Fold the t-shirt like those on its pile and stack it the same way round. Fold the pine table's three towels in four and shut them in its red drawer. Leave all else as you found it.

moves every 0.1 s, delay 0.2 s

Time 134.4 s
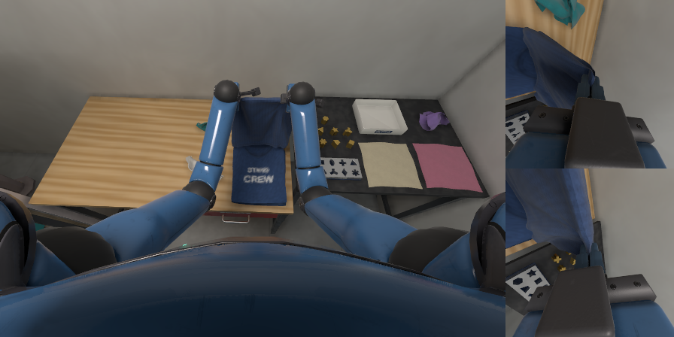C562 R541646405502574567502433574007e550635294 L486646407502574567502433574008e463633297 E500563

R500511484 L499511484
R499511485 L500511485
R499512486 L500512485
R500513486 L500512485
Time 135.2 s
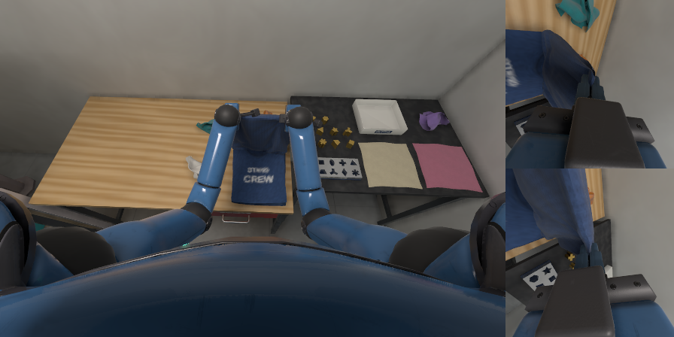C562 R540657391502574567502433574007e552642279 L485657393502574567502433574008e460640283 E500563

R499512486 L500513486
R499513486 L499513486
R500513486 L499512486
R500512486 L500512486
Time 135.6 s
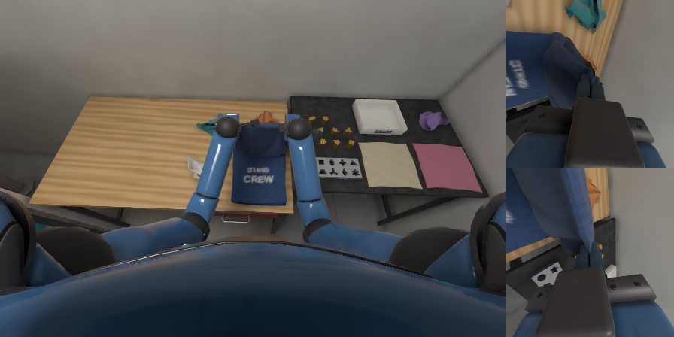C562 R540662386502574567502433574007e553645272 L485662387502574567502433574008e458643276 E500563

R499512486 L500512486
R500513486 L500513486
R500513486 L499513486
R500511487 L499512488
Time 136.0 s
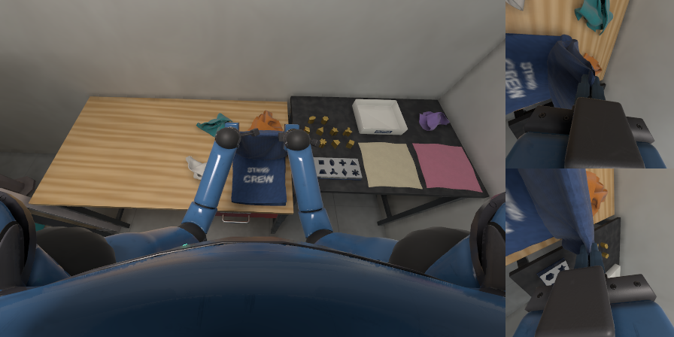C562 R540668380502574567502433574007e554646265 L485668381502574567502433574008e457645269 E500563

R500509489 L500510489
R500507492 L500507492
R500506495 L500505495
L500502497
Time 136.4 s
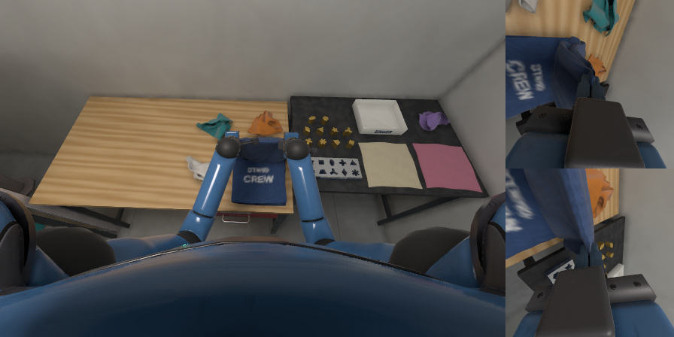C562 R540673375502574567502433574007e555647259 L485673377502574567502433574008e455646264 E500563

R500501499
L500500500
hold
hold
hold
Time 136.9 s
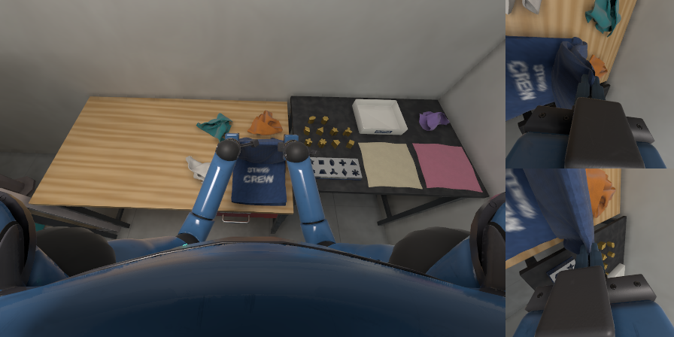C562 R540673374502574567502433574007e555647258 L485673376502574567502433574008e455646264 E500563

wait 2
R500502498 L500501498
R499504495 L500504495
R499506492 L499507492
R499508490 L499509489
R499511488 L499511487
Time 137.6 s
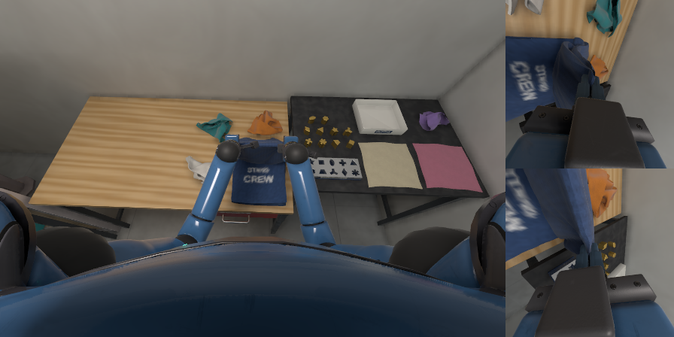C562 R540676371502574567502433574007e555647256 L484676373502574567502433574008e454647261 E500563

R500513486 L499512486
R500513485 L499512486500500501500
R499513485 L499513486
R499512486 L500514486
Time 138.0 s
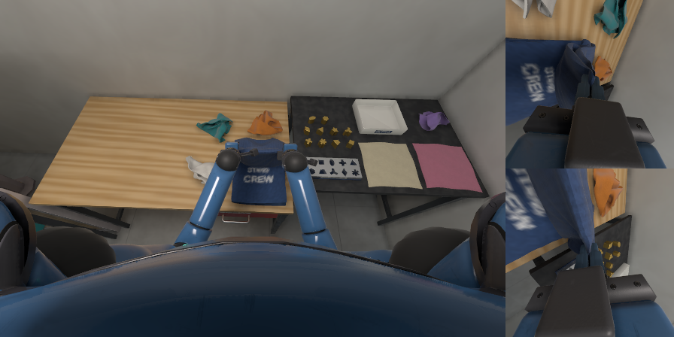C562 R539681366502574567502433574007e557648250 L484681368502574567502433574008e452647256 E500563

R499513486 L500514486
R499513486499500501500 L499513485
R500513486 L499513485
R500513485500500500500 L499513486
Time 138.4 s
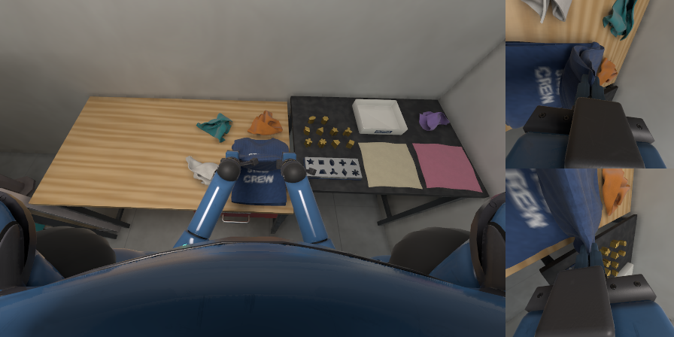C562 R539687360502574567503433574007e558647244 L484687362502574567503433574008e449648250 E500563

R499513485 L499513486
R499513485 L499513485
R500513486 L500512486
R500513486 L500513486
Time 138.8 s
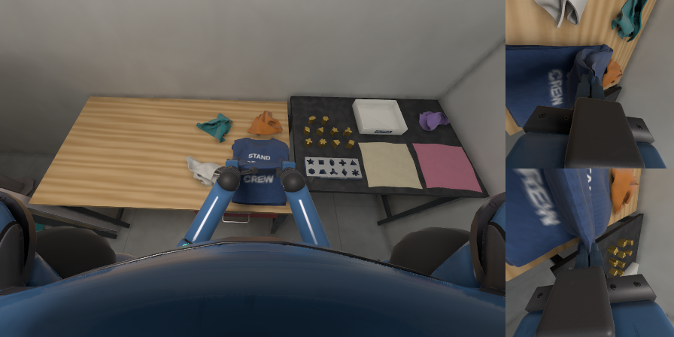C562 R539693353502575567502433574007e560647238 L483693355502574567503433574008e447647245 E500563

R500512486 L500513486
R499512485 L499513485
R499513485 L499513485
R500514485 L499513485
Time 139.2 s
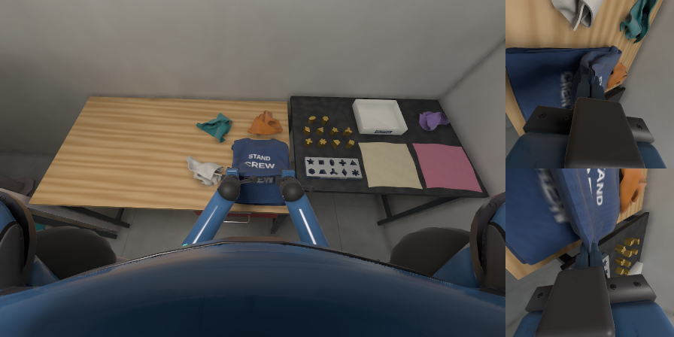C562 R538698347502574567503433574007e563646232 L483699349502574567503433574008e444647240 E500563

R500513486 L500512486
R500512486 L500513485
R499512486 L500513485
R499513485 L499513486
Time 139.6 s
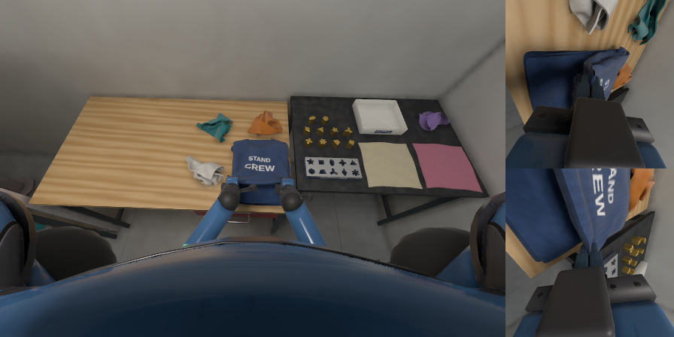C562 R538705340502574567503433574007e565645228 L483705341502574567503433574008e441646236 E500563

R500513485 L499513486
R500513485 L499513485
R499513485 L500513484
R500512485 L500512485
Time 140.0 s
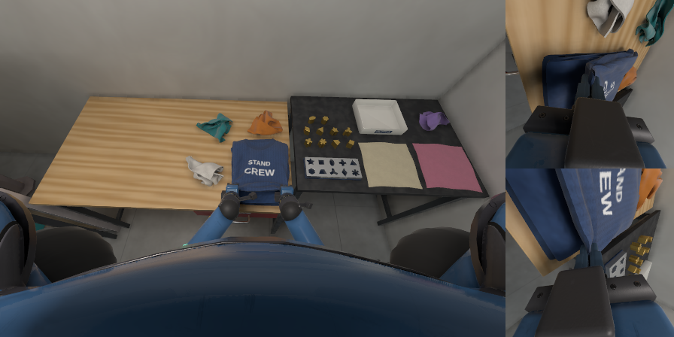C562 R538711334502575567503433574007e568644225 L483711336502574567503433574008e438645233 E500563

R500512485 L500512486
R499511487 L499511487
R499509489 L499509488
R500507491 L500507491
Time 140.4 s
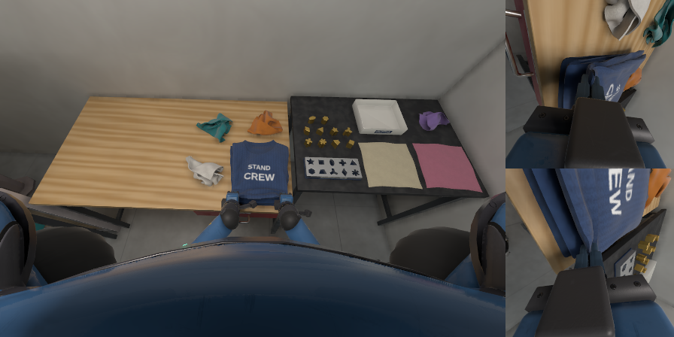C562 R538716328502574567503433574007e571643223 L483716330502574567503433574008e435645232 E500563

R500505493 L500505494
L500503496
hold
hold
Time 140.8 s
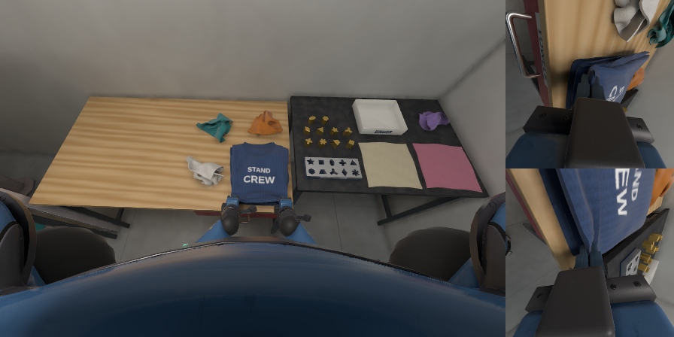C562 R538718325502574567502433574008e572642222 L483718327502574567502433574008e433644231 E500563

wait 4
R500501499500500500510 L500501500499500500514
R500502499500500500522 L500502500499500500522
R500500500 L500500499
R500498500 L500498499
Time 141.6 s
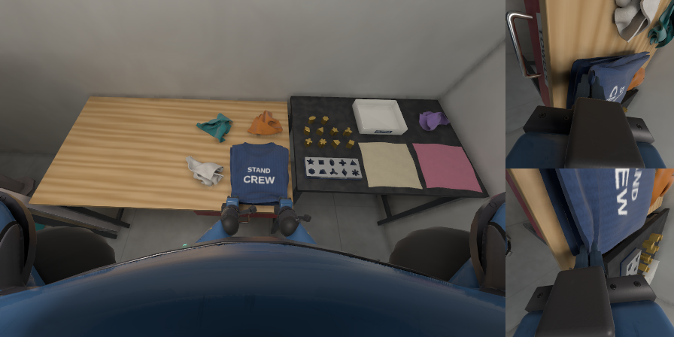C562 R538718325502574567503433574008e572642222 L483718327502574567502433574008e434644231 E500563

R500497499
R500498498 L500498498
R500498495 L500497494
R500497490 L500497490
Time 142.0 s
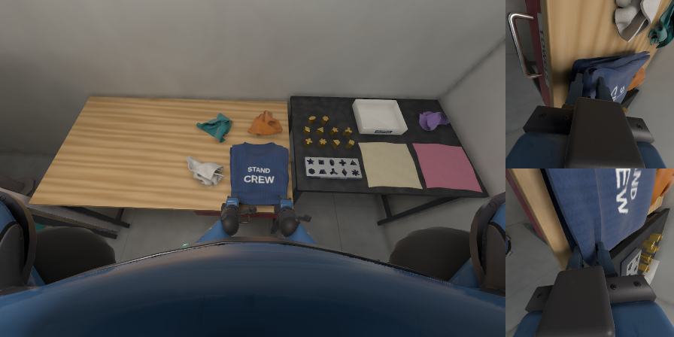C562 R538718325502574567502433574030e573642221 L482718327502575567503433574030e433644231 E500563

R499494485 L500495486
R500492483 L500491484
R499488484 L499488483
R499486485 L499485485
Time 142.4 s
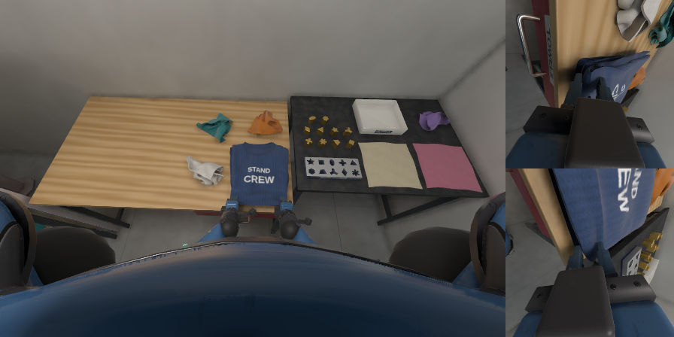C562 R538715319502574567503433574030e578640219 L482716320502575567503433575030e428643229 E500563

R500485488 L500485488
R500485493 L500486493
R500491497 L500491497
R500498499
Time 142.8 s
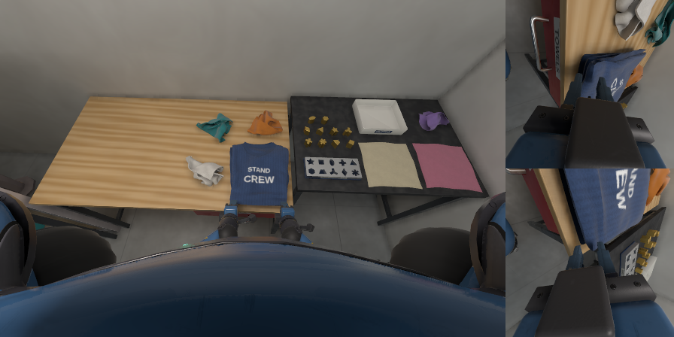C562 R538710314502574567503433574030e584637216 L482710315502575567503433575030e422641228 E500563

hold
R500500500
hold
B500504500
B501511500
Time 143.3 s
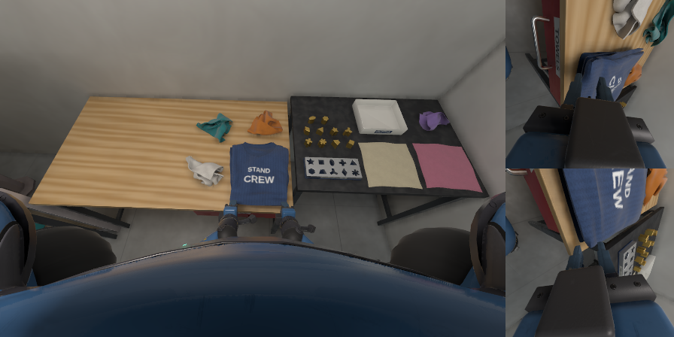C562 R538708313502574567503433574030e585637216 L482708315502575567503433575030e422641227 E500563

B502518499
B503525499
B503532499
B504538498
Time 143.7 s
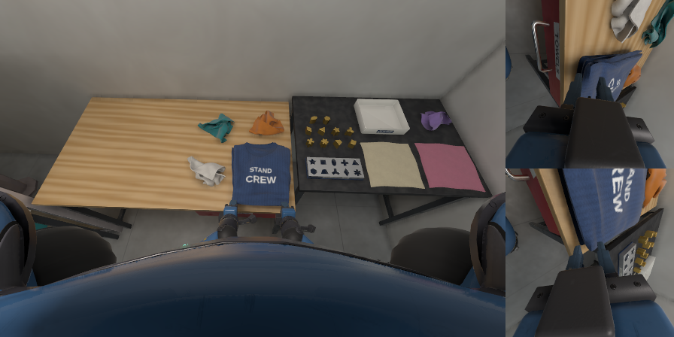C562 R537708313502574567503433574030e583637216 L481708315501575567503433574030e421641228 E500563

B504543498
B505548498
B505552497
B506555497
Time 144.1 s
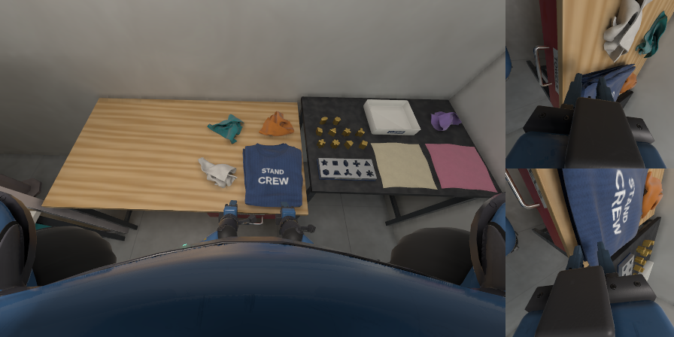C562 R537708313502574567503433574030e581637216 L482708315502575567503433575030e419641228 E500563

B506557498
B506558498
B505558497
B505557497
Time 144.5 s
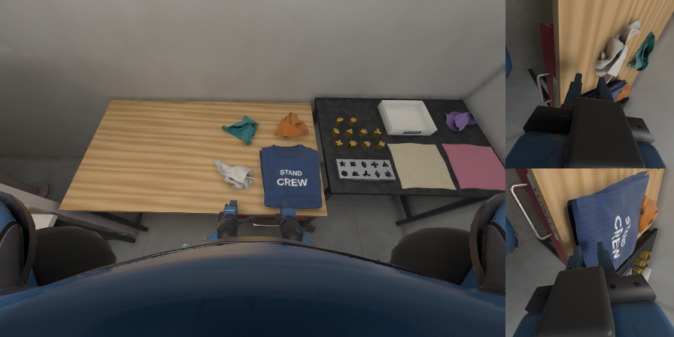C562 R537708313502574567503433574030e581637217 L482708315502575567503433575030e419641228 E500563

B506555498
B506552498
B505549498
B504545498
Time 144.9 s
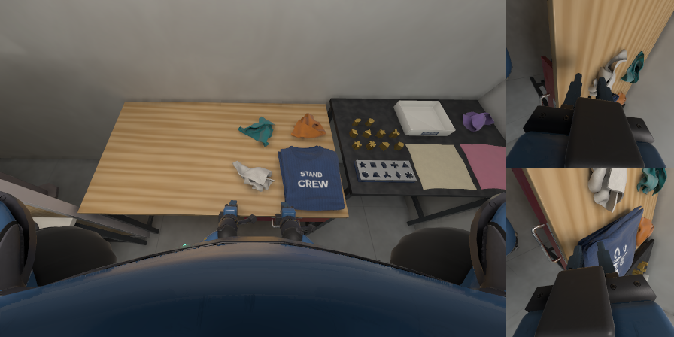C562 R538708313502574567502433574030e582637217 L482708315502575567502433574030e420641228 E500563

B504539498
B503533498
B503527499
B502520499
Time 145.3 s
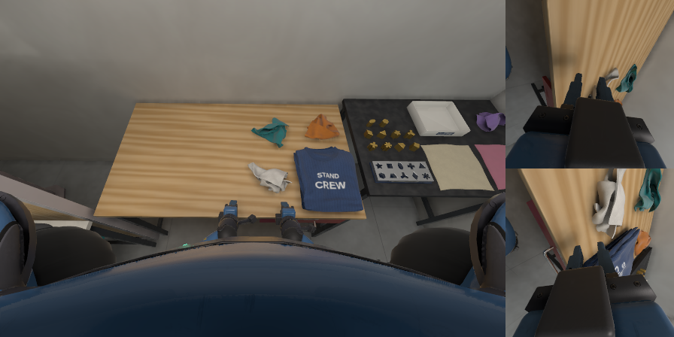C562 R538708313502574567502433574030e584637216 L483708315502575567502433575030e422641227 E500563

B501512500
B500505500
hold
hold
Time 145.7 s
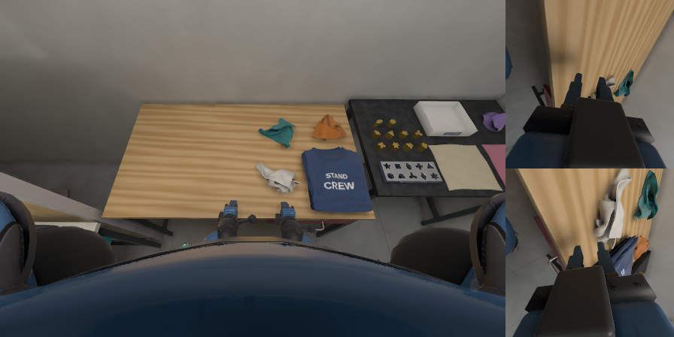C562 R538708313502574567502433574030e586637216 L483708315502575567502433575030e423641227 E500563

hold
hold
hold
R503501502501499500500
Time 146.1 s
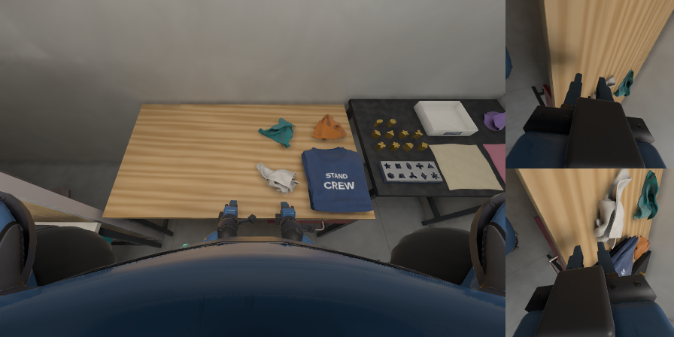C562 R537708313502574567503433574030e584637216 L482708315501575567503433575030e421641228 E500563

R510503503502497500503
R516505504503495500500
R518506506504494500500
R516506508505494501500
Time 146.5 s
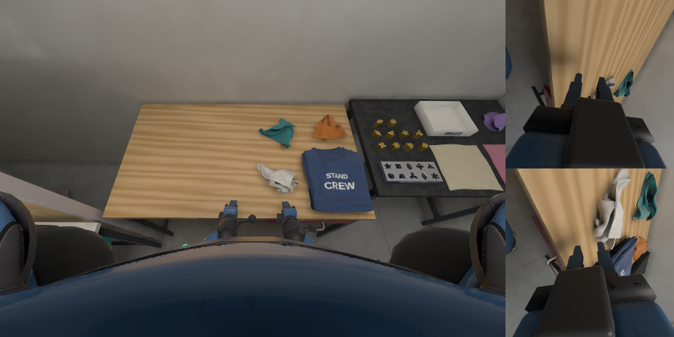C562 R541709314500573568500432573030e580636211 L482708315502575567502433575030e422641227 E500563

R512505509505495501500
R511505509504495500500
R509505509504495500500
R507504510505495500500
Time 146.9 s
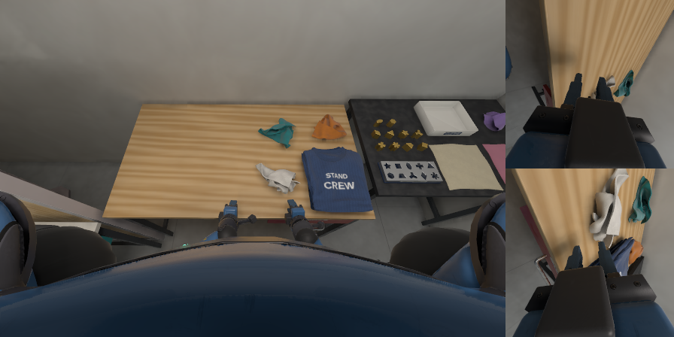C562 R547712318493568573495427568033e565636205 L482708315502575567503433575030e422641228 E500563

R506505510504495500500
R505506512505495500500
R501506517506495500500
R499507520506495501500
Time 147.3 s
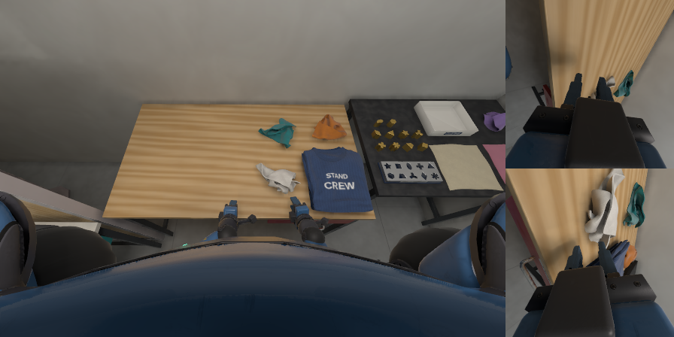C562 R550714322488563577491422562033e555638209 L482708315502575567503433575030e422641227 E500563

R498507521506495501500
R498505518505496501500
R499503514504497501500
R499502509
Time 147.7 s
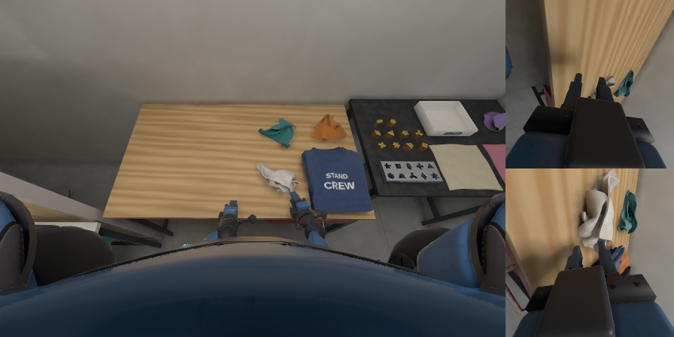C562 R550718332481555581488416554033e553642217 L482708315502575567503433575030e422641227 E500563

hold
hold
hold
R500500500
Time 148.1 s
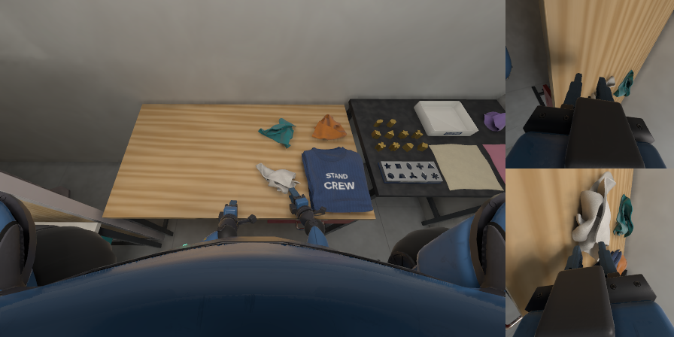C562 R550718334480553582487415552033e553643220 L482708315502575567503433575030e422641227 E500563

hold
R500500502
R499501504500501500500
R498501506500502500500
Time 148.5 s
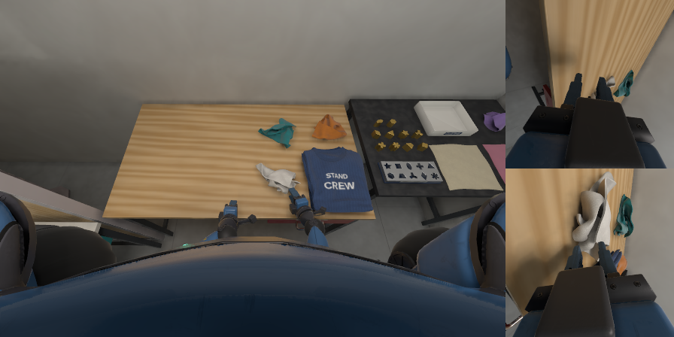C562 R550718334480553582487415552033e553643220 L482708315502575567503433575030e422641227 E500563

R497501508500502499496
R497501509499502499500
R497501510499502500500
R497501510
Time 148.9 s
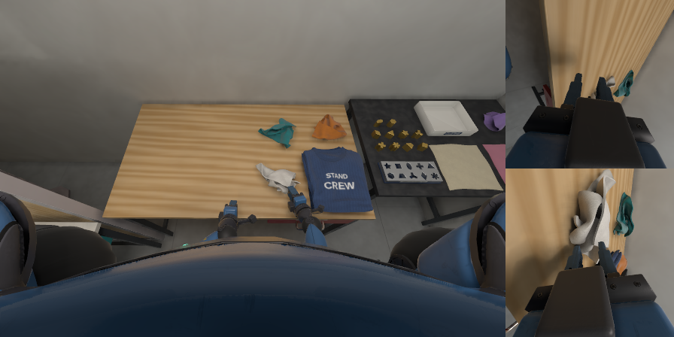C562 R548719338483554582488416553029e556644223 L482708315502575567503433575030e422641227 E500563

R497502510500501500500
R498503510
R497502510
R497502508
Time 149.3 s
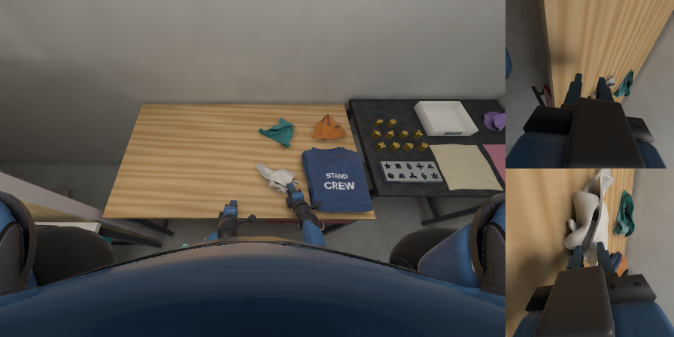C562 R547720343484554583489416553029e557645227 L482708315502575567503433575030e422641227 E500563

R498502507500500500497
R499501506500500500509
R500501503
hold
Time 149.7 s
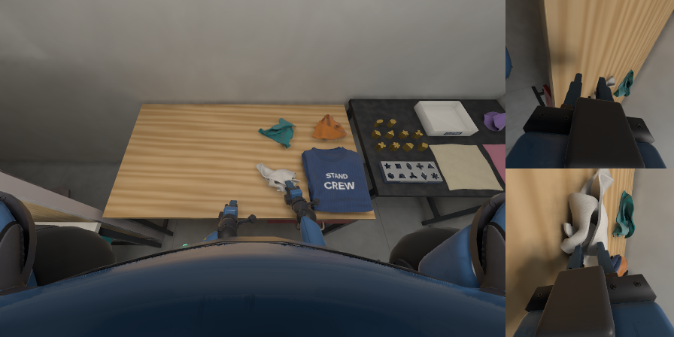C562 R546721346484554582489416553028e557646230 L482708315502575567503433575030e422641227 E500563

R500500500
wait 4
R500500500500500500490
R500500500500500500490
R500499500500500500490
hold
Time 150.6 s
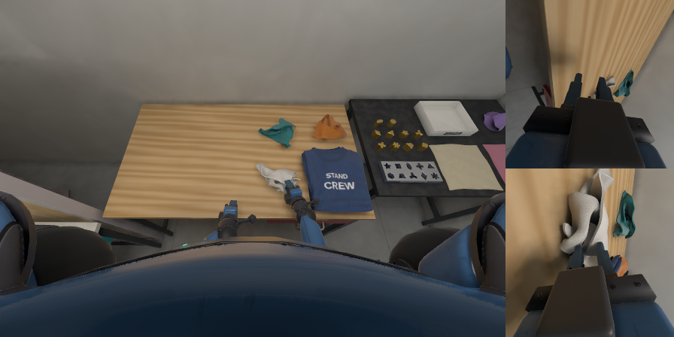C562 R546721346484554582489416553028e557646231 L482708315502575567503433575030e422641227 E500563

R500500500500500500494
hold
hold
hold
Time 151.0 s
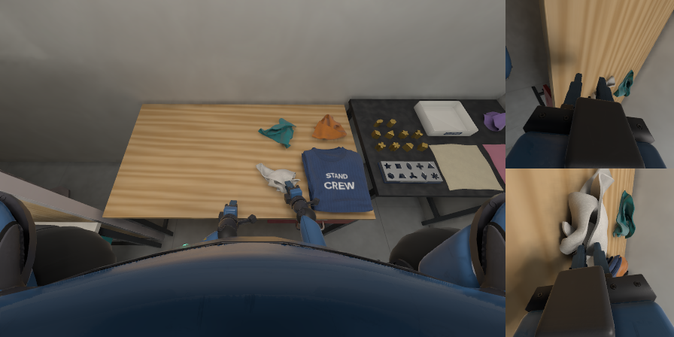C562 R546721346484554582489416553012e557646231 L482708315502575567503433575030e422641227 E500563

R500500500500500500494
R500500500500500500494
hold
hold
